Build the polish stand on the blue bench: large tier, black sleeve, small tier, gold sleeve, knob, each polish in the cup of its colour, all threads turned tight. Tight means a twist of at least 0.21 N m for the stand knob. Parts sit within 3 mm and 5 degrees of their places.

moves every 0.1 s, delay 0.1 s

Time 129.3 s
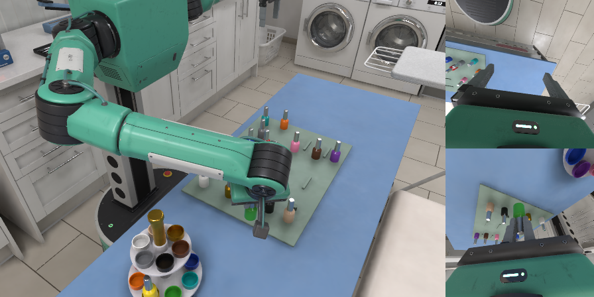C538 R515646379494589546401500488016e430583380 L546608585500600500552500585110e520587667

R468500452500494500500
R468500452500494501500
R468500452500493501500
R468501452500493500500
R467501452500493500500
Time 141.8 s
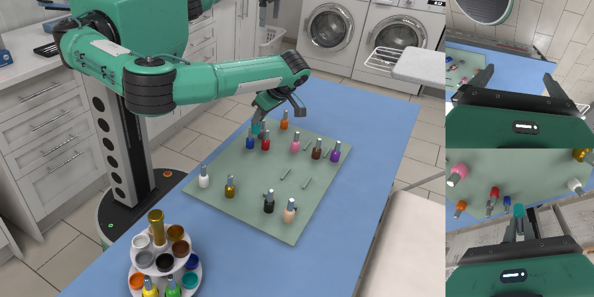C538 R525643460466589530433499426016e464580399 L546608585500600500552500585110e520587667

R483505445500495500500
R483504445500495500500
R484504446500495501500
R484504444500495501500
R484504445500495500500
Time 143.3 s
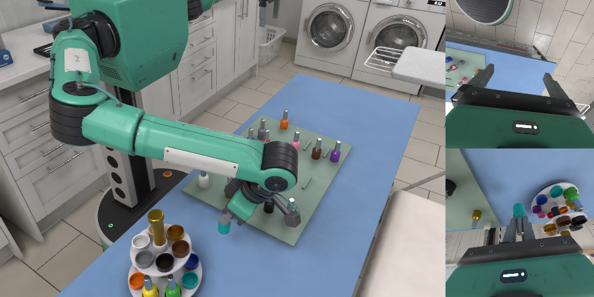C538 R501651373457588522455500411016e435584382 L546608585500600500552500585110e520587667

R483504449499495500500
R482503455499495500500
R483503467499496500500
R486502480
R491500491
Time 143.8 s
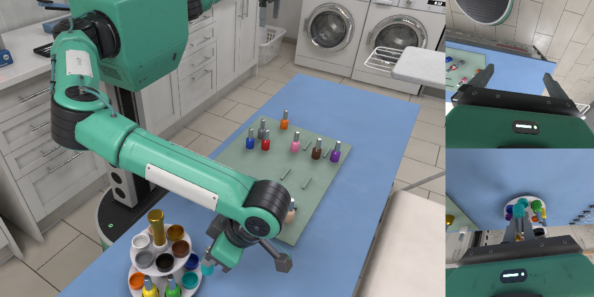C538 R492654350455588518462500407016e435587382 L546608584500600500552500585110e520587667

R496499498500499500500
hold
hold
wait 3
R500499502
hold
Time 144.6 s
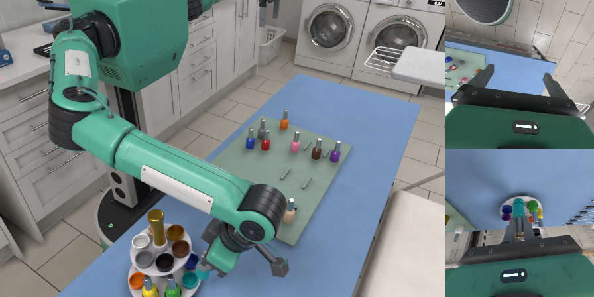C538 R491654349455588518463500407016e434587381 L546608584500600500552500585110e520587667

hold
hold
R495504502501500503500
R490510503502500505500
R486515505503500508500
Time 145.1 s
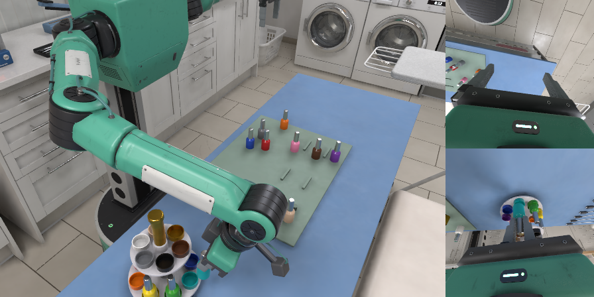C538 R490654349454587518463500407016e434587381 L546608585500600500552500585110e520587667

R485517506503500509500
R488517505501500505500e505508501
R492515503499500499500e496503498
R494509502498500494500
R495505502497500492500
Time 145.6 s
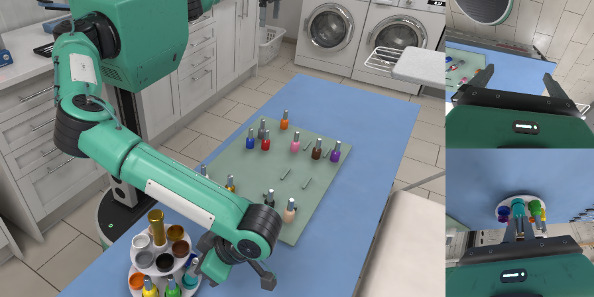C538 R485663352446582520463499407016e434591382 L546608584500600500552500585110e520587667

R495504501497500491500
R496503502497500491500
R497503502498500493500
R498503501498500495500
R499502501499500497500
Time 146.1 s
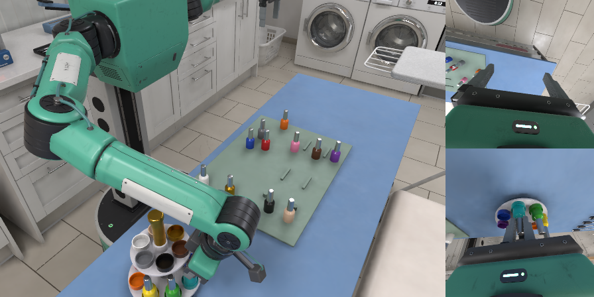C538 R483666352458589516463499407016e423589378 L546608584500600500552500585110e520587667

hold
hold
hold
R499499500500500500511
hold
hold
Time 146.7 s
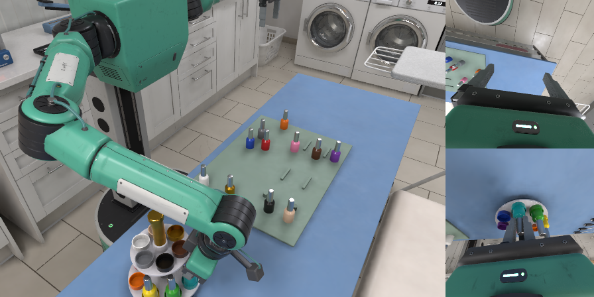C538 R483667353460591515463499407023e421589378 L546608584500600500552500585110e520587667

hold
R503496499
R509489497
R519483494500500500504
R531480492
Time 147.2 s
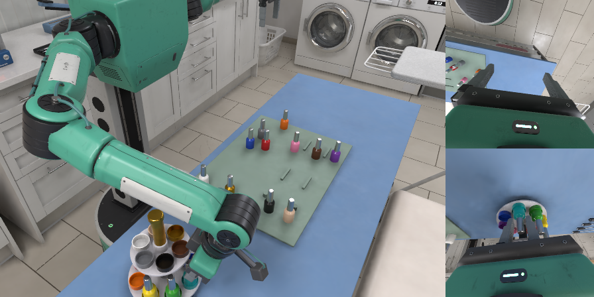C538 R485664351460591515463499407027e423589378 L546608584500600500552500585110e520587667

R537484504500499500500
R533491527500498500500
R524495546499497500500
R515496554
R510497556500498500500
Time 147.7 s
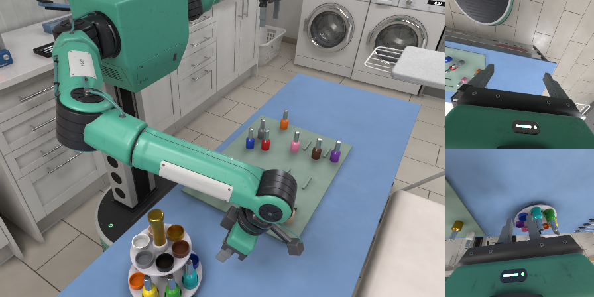C538 R502658362460591513466499406031e436588382 L546608584500600500552500585110e520587667

R509499557501498500500e505495502
R510499557501498500500
R510498557
R509497557500498500500
R509498557
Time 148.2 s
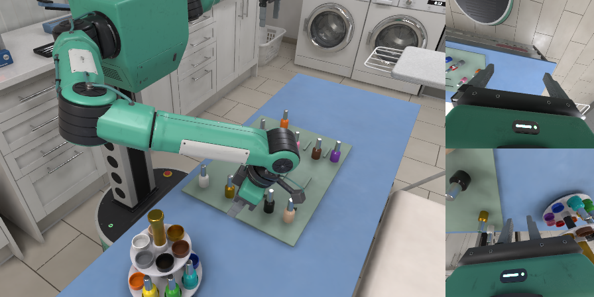C538 R507658392459591512469499405031e438585383 L546608585500600500552500585110e521587667

R509498556501498500500
R510498556501498500500
R510498556
R509498556500499500500
R509498556501498500500e528500516
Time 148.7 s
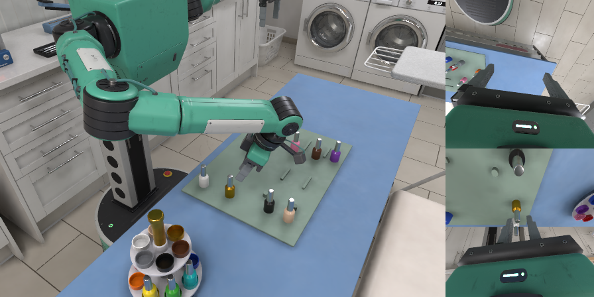C538 R513657422459590511472499404031e447586387 L546608585500600500552500585110e521587667

R509497556501498500500e529498518
R509497555500498500500
R509498555500498499500
R510498556501498499500
R509498556501498500500
